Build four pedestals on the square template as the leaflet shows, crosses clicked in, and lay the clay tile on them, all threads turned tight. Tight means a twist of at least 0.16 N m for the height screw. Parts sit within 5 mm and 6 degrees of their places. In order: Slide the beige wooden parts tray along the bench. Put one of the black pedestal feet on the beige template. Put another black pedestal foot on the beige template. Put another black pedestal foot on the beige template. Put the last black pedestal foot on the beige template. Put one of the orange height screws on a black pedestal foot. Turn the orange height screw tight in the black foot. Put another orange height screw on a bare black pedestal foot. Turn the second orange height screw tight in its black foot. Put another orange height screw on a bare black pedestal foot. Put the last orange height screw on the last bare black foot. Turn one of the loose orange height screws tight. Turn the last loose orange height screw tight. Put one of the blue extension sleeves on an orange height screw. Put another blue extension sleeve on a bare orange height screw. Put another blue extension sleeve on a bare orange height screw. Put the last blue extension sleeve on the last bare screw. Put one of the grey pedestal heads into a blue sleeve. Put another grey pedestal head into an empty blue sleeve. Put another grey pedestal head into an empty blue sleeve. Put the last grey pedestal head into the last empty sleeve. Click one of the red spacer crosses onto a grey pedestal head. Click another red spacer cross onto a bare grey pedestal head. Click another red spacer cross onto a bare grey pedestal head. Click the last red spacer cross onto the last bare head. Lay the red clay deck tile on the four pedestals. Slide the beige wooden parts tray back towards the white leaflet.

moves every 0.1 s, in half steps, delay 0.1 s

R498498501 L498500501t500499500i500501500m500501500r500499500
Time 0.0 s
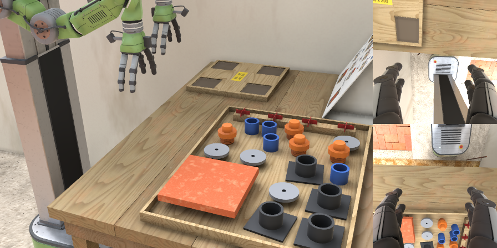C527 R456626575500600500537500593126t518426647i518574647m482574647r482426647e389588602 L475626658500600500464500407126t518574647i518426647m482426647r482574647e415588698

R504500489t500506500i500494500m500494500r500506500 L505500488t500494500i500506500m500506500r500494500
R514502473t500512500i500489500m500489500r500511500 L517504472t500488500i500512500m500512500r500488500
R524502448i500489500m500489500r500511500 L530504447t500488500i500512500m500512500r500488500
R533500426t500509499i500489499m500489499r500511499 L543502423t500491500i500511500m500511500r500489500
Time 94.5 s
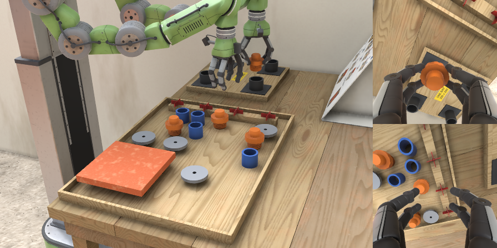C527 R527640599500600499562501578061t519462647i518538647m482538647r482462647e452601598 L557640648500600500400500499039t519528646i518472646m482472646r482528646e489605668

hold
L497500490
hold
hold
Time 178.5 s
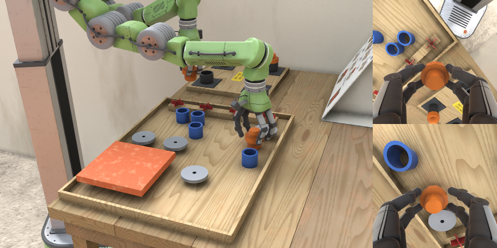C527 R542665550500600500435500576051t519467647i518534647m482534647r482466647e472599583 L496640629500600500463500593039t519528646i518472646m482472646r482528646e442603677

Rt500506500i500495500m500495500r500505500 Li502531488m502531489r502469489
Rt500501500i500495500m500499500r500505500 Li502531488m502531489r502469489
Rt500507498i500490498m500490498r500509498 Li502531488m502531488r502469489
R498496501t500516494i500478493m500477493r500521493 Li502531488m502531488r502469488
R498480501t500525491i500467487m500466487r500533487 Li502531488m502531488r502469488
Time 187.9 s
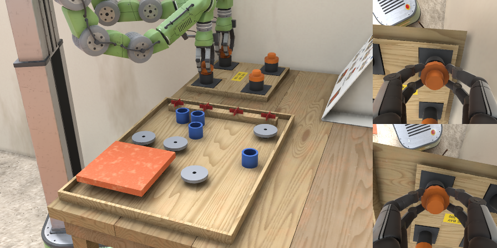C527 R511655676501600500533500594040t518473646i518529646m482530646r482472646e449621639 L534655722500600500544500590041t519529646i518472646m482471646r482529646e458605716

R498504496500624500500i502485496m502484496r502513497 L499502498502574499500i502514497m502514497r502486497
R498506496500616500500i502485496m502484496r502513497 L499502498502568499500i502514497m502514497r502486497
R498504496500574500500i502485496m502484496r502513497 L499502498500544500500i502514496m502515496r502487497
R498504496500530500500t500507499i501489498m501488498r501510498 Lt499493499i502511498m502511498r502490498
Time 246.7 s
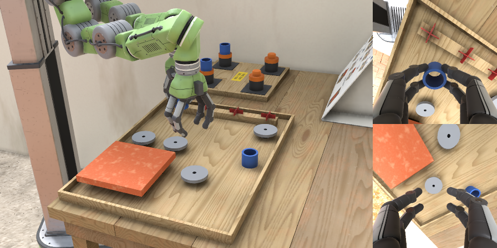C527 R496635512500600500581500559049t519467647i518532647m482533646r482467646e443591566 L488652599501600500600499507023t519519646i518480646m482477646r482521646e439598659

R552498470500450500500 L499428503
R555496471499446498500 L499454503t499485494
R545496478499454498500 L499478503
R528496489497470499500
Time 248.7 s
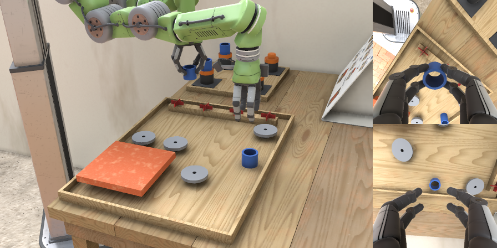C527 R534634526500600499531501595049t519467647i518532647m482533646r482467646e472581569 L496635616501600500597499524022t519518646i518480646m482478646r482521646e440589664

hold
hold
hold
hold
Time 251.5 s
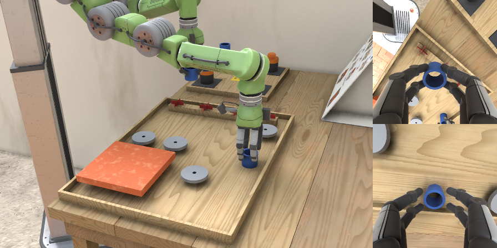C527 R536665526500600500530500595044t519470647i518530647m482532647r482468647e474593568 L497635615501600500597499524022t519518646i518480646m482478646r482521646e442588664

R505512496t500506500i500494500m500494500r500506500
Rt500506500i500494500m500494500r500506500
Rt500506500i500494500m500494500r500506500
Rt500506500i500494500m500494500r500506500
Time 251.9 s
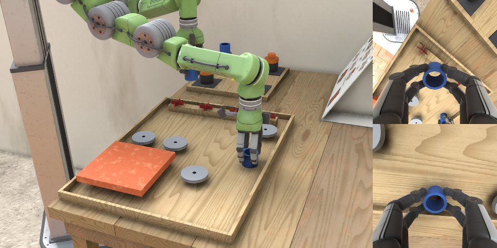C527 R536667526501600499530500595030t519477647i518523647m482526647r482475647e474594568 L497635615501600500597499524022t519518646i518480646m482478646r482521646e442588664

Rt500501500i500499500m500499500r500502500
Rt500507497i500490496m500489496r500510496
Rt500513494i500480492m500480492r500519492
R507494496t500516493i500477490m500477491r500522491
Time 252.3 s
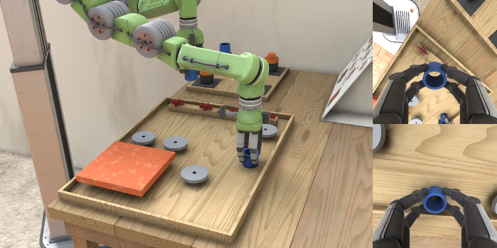C527 R536667526501600499530500595026t519480647i518521647m482524647r482477647e474594568 L497635615501600500597499524022t519518646i518480646m482478646r482521646e442588664

R507474496t499512496i500483494m500482494r500518494
R506448495t499510496
R506422495m500482494r500518494
R512408507501498502500t499511496i500482493m500481493r500519493 L507502505500498500500
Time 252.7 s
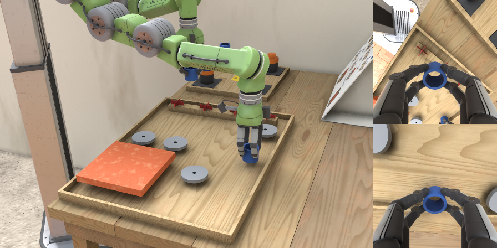C527 R536661526501600499530500595021t519482646i518519646m482523646r482478646e473593568 L497635615501600500597499524022t519518646i518480646m482478646r482521646e442588664

R525404528501494502500t499513495i500480492m500478492r500522492 L513504518500496500500
R540414554501488502500t499515494i500478491m500476491r500524491 L522504536500492500500
R554432578501482502500i500477490m500475490r500525490 L528504553500488500500
R562458599501478502500t499513495i500480492m500479492r500522492 L533502566500484500500
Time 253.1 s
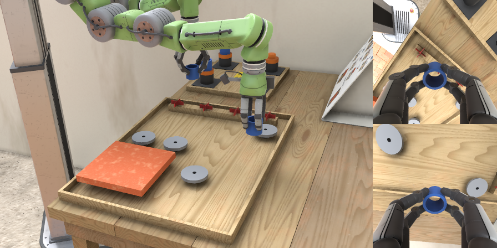C527 R540641532501600499526500597021t519482646i518519646m482522646r482478646e475585571 L499635619501600500596499527022t519518646i518480646m482478646r482521646e442589666

R564484609501476502500t499510496i500484494m500482494r500518494 L533502573501484502500
R559502616501476502500 L532502575501484502500
R555506618500474500500 L528504575500482500500
R549504618502474499500 L524504575500482500500
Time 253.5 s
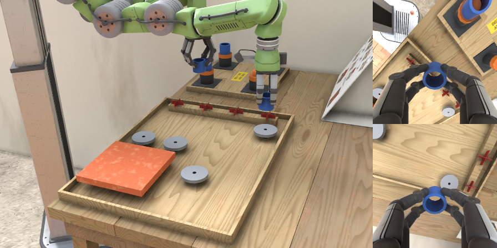C527 R551636554500600499509501600021t519482646i518519646m482522646r482478646e482581582 L505635634500600500593500538022t519518646i518480646m482478646r482521646e443591674

R542504622502476499500 L522502576502482499500
R537504625502476499500 L519502575503484501500
R533506626500476500500 L516504574501484502500
R527504627500474500500 L515504575501482502500
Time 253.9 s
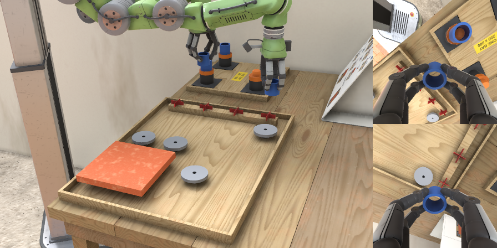C527 R559636580500600500491500600021t519482646i518519646m482522646r482478646e486582594 L509635651501600500587499549022t519518646i518480646m482478646r482521646e443593682

R521504630500474500500 L513502576500482500500
R514504629503476501500 L510502575502484499500
R508504630503476501500 L505502573502484499500
R502504631502476499500 L502504572501482502500
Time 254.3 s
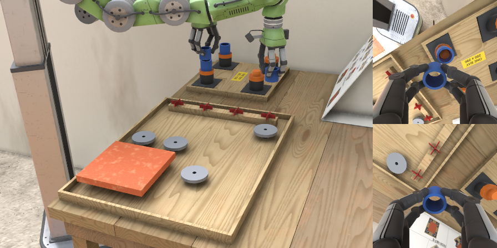C527 R563636608500600499473501596021t519482646i518519646m482522646r482478646e488581608 L511635667501600500580499560022t519518646i518480646m482478646r482521646e442594690

R494504630500474500500 L500504573501482502500
R490512625500476500500 L499502572501484502500
R487526620501478502500 L497502566500484500500
R486538603503480501500 L498502555502486499500
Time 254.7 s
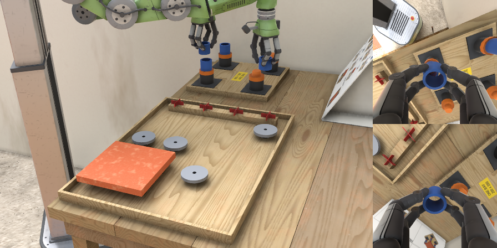C527 R562636635500600499457501590021t519482646i518519646m482522646r482478646e487582622 L510635683500600500572500569022t519518646i518480646m482478646r482521646e439595697

R488540580502484499500t499511496i501483494m501481493r501520493 L498504541503490501500
R492534546502490499500t499513495i501481492m501478492r501522491 L499502525501494502500
R499518521t499510496i501484494m501482494r501519493
Ri501484494m501482494r501519493 L504502500
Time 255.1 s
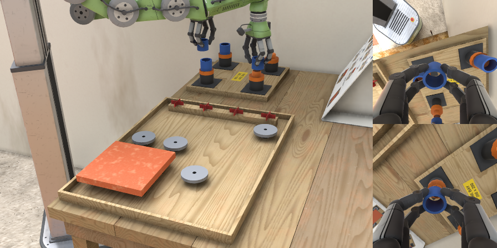C527 R558643653500600499446501584021t519482646i518519646m482522646r482478646e486585630 L509635693500600500567500575022t519518646i518480646m482478646r482521646e437596700

Rm501482494r501519494
Rm501482494r501519494
Re495480504 Le487494504
hold
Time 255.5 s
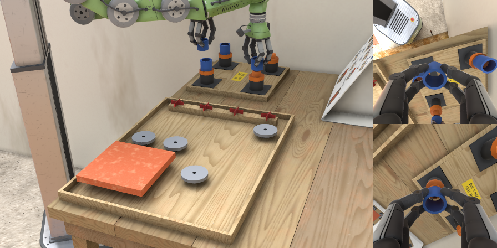C527 R558644653500600500446500584021t519482646i518519646m482522646r482478646e485585631 L509635693500600500566500575022t519518646i518480646m482478646r482521646e437595701

hold
hold
L504502498
hold
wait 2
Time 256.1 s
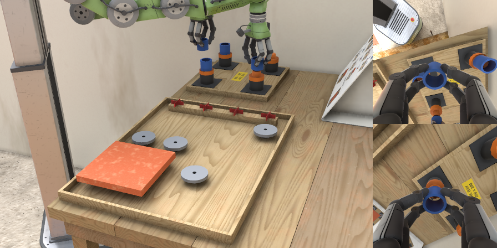C527 R558644653500600500446500584021t519482646i518519646m482522646r482478646e485582631 L509635693500600500566500575022t519518646i518480646m482478646r482521646e437595701

R505506497 L505504497
R509508496 L508506494
R509508496i501485495m501482494r501519493 L508506494
hold
Lt499484493i500522491
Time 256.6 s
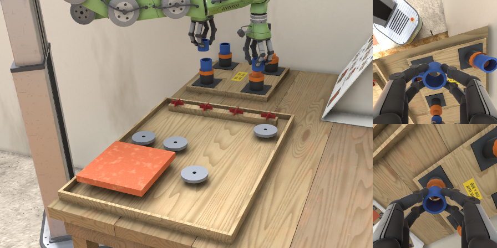C527 R559644653500600500446500584021t519482646i518519646m482522646r482478646e486582630 L510636692500600500567500575022t519518646i518480646m482478646r482521646e438595700

Ri501484495m501482494r501519493
hold
R503504501t499510497i501484494m501482494r501519493
R498506501
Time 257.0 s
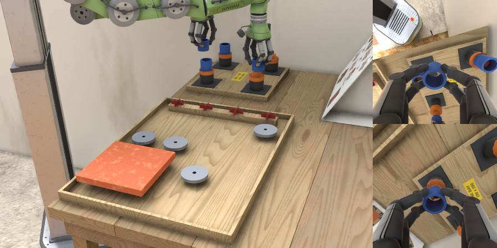C527 R559644653500600500446500584021t519482646i518519646m482522646r482478646e486582630 L510636692500600500566500575022t519518646i518480646m482478646r482521646e438595700

R498506501
R502508499
R504512498
R504520498
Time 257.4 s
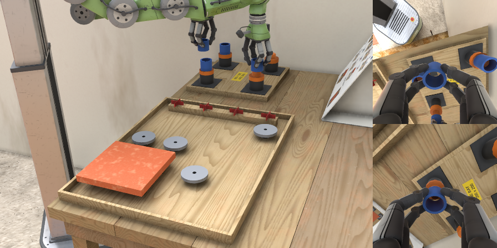C527 R558645653500600500446500584021t519482646i518519646m482522646r482478646e485583630 L510636692500600500566500575022t519518646i518480646m482478646r482521646e438595700

R504524500i501484494m501482494r501519493
R504524500i501484494m501482494r501519493
R504520500i501484494m501482494r501519493
R504516498i501484494m501482494r501519493
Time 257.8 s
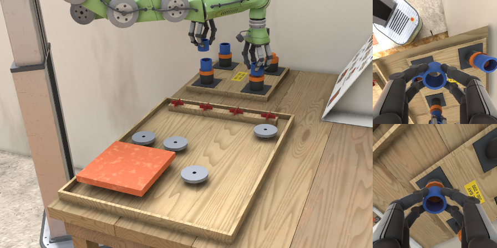C527 R558649653500600500446500584021t519482646i518519646m482522646r482478646e485585631 L510636692500600500566500575022t519518646i518480646m482478646r482521646e438595700

R504512498i501484494m501482494r501519493
Ri501484494m501482494r501519493
Rt499511496i501483494m501481493r501520493
Rt499510496i501484494m501482494r501519493
Ri501484494m501482494r501519493
Rt499512496i501482493m501480493r501521492
Rt499513495i501479492m501477492r501524491
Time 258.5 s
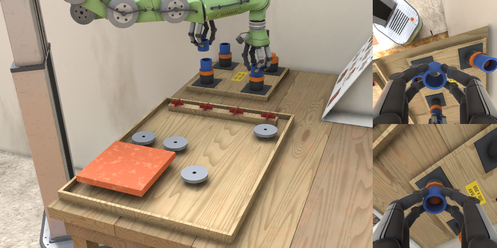C527 R558650653500600500446500584021t519482646i518519646m482522646r482478646e485586630 L510636692500600500566500575022t519518646i518480646m482478646r482521646e438595700

Rt499515494i501477490m501475490r501526489
Ri501477490m501475490r501526489
Ri502477490m501475490r501525490
Rt499514494i501478491m501476490r501524490
Rt499507498i501489497m501488497r501512497
Rt500499500i500500501m500500501r500501500
Ri500501500m500501500r500499500
Rt500498500i500501500m500501500r500499500
Ri500502499m500502499r500498499
R506504499t500497500i500503500m500503500r500497500
R506502499t499488500i500511500m500510500r500491500
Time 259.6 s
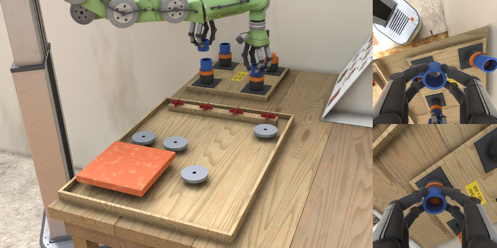C527 R558650653500600500446500584026t519480646i518521647m482525647r482475646e485586630 L510636692500600500566500575022t519518646i518480646m482478646r482521646e438595700

R504498500t499485500i500512500m500510500r500489500
R504488500t499490500i500509500m500507500r500493500
R504478498t500497500i500504500m500501500r500499500
R504462498t500501500
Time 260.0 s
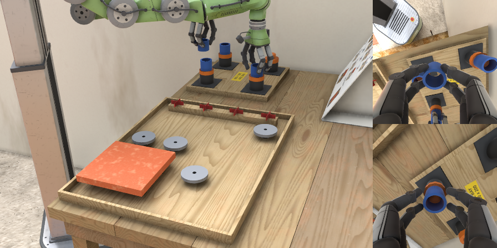C527 R558649653500600500446500584050t518466647i518532647m482534647r482466646e485585630 L510636692500600500566500575022t519518646i518480646m482478646r482521646e438595700

R504448498
R504446500 L512502505500498500500
R504458500 L523502515500494500500
R504476500 L540504532500492500500
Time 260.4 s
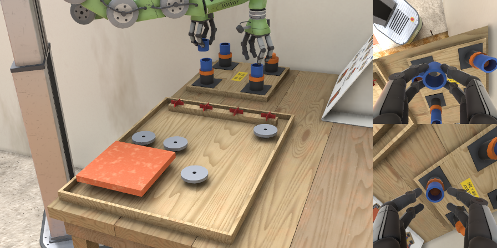C527 R558639653501600500446500584050t518467647i518533647m482533647r482468646e485581630 L510636693500600500566500575022t519518646i518480646m482478646r482521646e438595701

L553504545500490500500
L560502555502486499500
R504504498 L559502558502484499500
L552502552500488500500
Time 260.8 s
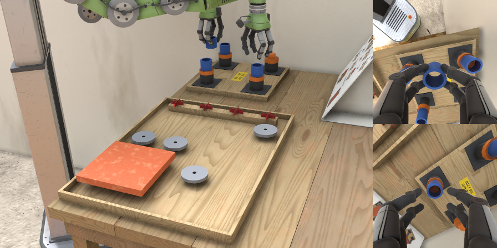C527 R558636653500600500446500584050t518467647i518533647m482533647r482468646e485579631 L519636702500600500560500580022t519518646i518480646m482478646r482521646e447593704

L538502541499490498500
L524502526
hold
hold
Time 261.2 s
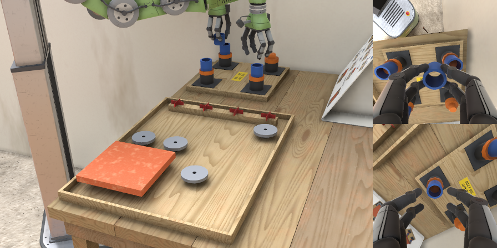C527 R558636653500600500446500584050t518467647i518533647m482533647r482468646e485579630 L527636711500600500554500584022t519518646i518480646m482478646r482521646e454591708

L504502498
hold
B501501496
B503502485
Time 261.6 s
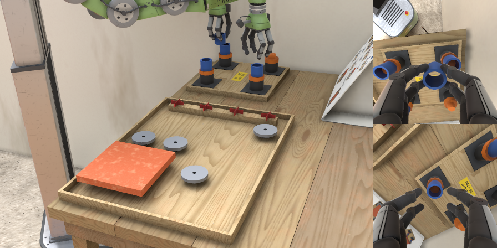C527 R558635653500600500446500584050t518467647i518533647m482533647r482468646e485579630 L528635711501600500554500584022t519518646i518480646m482478646r482521646e454591708

B506504470
B509505456
B512507444
B514508434
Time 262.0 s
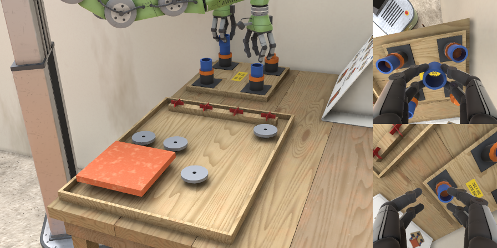C527 R559635642500600500453500588050t518467647i518533647m482533647r482468646e485579624 L533635702501600500560500580022t519518646i518480646m482478646r482521646e460591704

B515508427
B515508425
B515508426
B515509430
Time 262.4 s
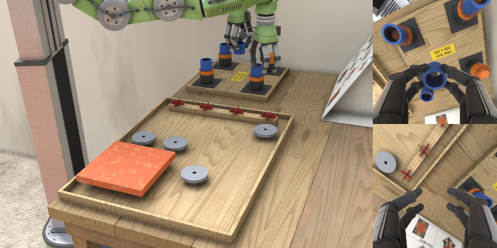C527 R558636610500600500472500596050t518467647i518533647m482533647r482468646e482579608 L545636674501600500575500566022t519518646i518480646m482478646r482521646e473591691

B514508437
B511506446
B508504458
B506503473
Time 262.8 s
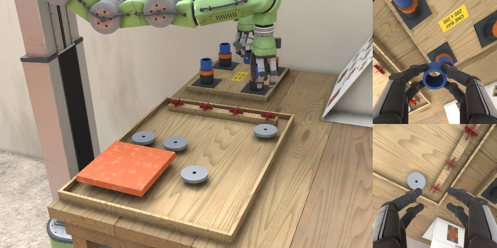C527 R552636582500600500490500600050t518467647i518533647m482533647r482468646e477579595 L551636647501600500586500550022t519518646i518480646m482478646r482521646e484591678

B503502488
hold
hold
hold
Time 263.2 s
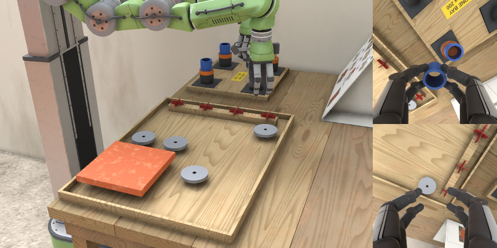C527 R549636573500600500495500600050t518467647i518533647m482533647r482468646e474579591 L552636639501600500589500546022t519518646i518480646m482478646r482521646e485591674

hold
hold
hold
hold
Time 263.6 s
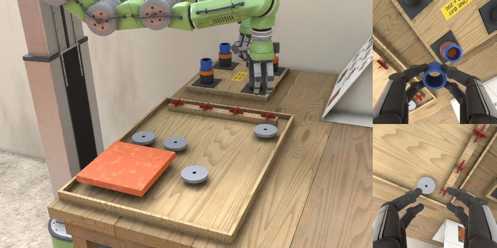C527 R549636574500600500495500600050t518467647i518533647m482533647r482468646e475579592 L552636640501600500589500546022t519518646i518480646m482478646r482521646e486591674

hold
hold
L512502514500494500500
L525502532500486500500
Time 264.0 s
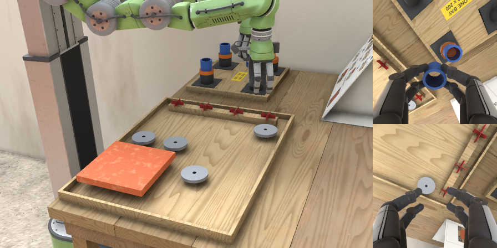C527 R549636574500600500495500600050t518467647i518533647m482533647r482468646e475579592 L552636640501600500589500546022t519518646i518480646m482478646r482521646e486591674

L540500554500478500500
L550502571500472500500
L555502585500468500500
L554502592500466500500
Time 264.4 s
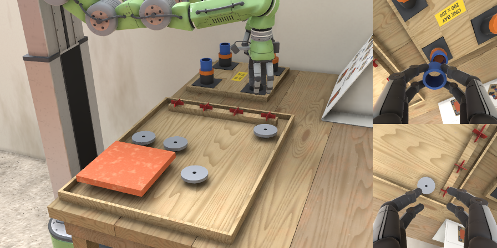C527 R549636574500600500495500600050t518467647i518533647m482533647r482468646e475579592 L560636650500600499581500558022t519518646i518480646m482478646r482521646e490591679

L552500597502466499500i501521492m501524490
L548500599502466499500
L543500601502466499500
L539502603499466498500
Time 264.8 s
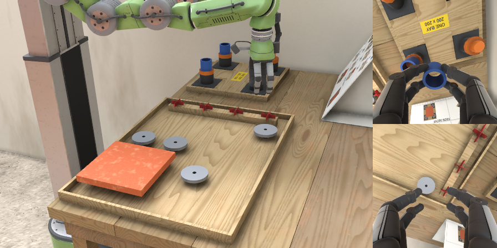C527 R550636574500600500495500600050t518467647i518533647m482533647r482468646e475579592 L571636670500600500565500576022t519518646i518480646m482478646r482520646e497589687

L534514601499466498500
L527528596502468499500
L519538580502476499500
L513534558502482499500
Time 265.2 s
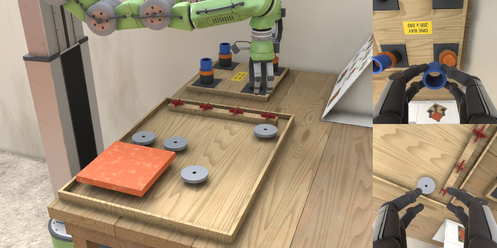C527 R550636574500600500495500600050t518467647i518533647m482533647r482468646e475579592 L578639692500600499544501590022t519518646i518480646m482478646r482520646e503590697

L505522529
hold
hold
hold
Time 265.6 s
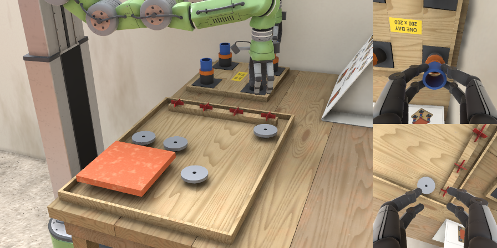C527 R550636574500600500495500600050t518467647i518533647m482533647r482468646e475579592 L580644700500600500537500593022t519518646i518480646m482478646r482520646e504591701

hold
hold
hold
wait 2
L496498500
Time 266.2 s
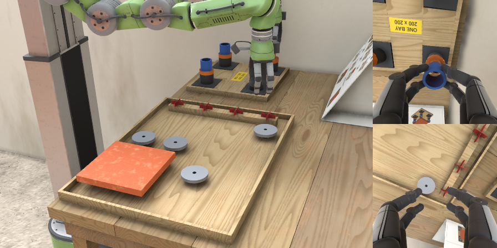C527 R550636574500600500495500600050t518467647i518533647m482533647r482468646e475579592 L580643700500600500537500593022t519518646i518480646m482478646r482520646e504592701

hold
L496498500
hold
hold
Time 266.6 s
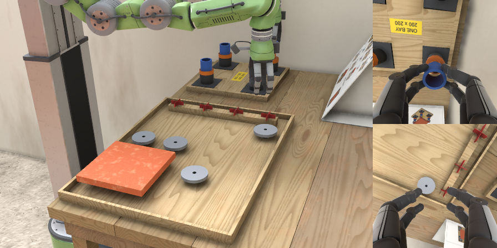C527 R550636574500600500495500600050t518467647i518533647m482533647r482468646e475579592 L580643700500600500537500593022t519518646i518480646m482478646r482520646e503592701

L498506501
L496510502
L496510502
L497508499
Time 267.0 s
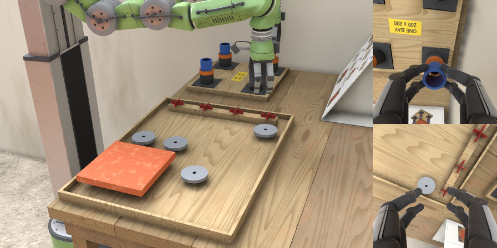C527 R550636574500600500495500600050t518467647i518533647m482533647r482468646e475579592 L579644700500600500537500593022t519518646i518480646m482478646r482520646e503592701

L499512498
L499518498
L499522498
L499520498
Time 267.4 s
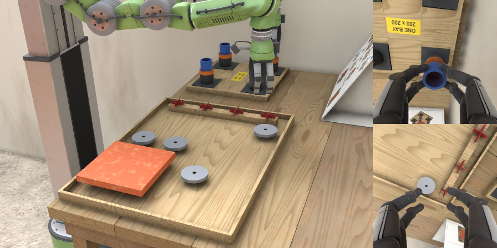C527 R549636574500600500495500600050t518467647i518533647m482533647r482468646e475579592 L580647700500600500537500593022t519518646i518480646m482478646r482520646e503594701

L497516499
L496512497
hold
L499502498
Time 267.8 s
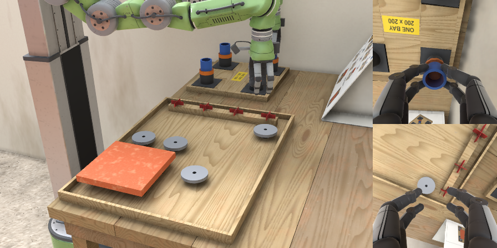C527 R550636574500600500495500600050t518467647i518533647m482533647r482468646e475579592 L580650700500600500537500593022t519518646i518480646m482478646r482520646e503595701

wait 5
Lt500492497i500511497m500513496r500488496
Lt500501500i500501500m500501500r500499500
Li500499500m500499500r500501500
Lt500501500i500499500m500499500r500501500
L497500499t500501500i500498500m500498500r500501500
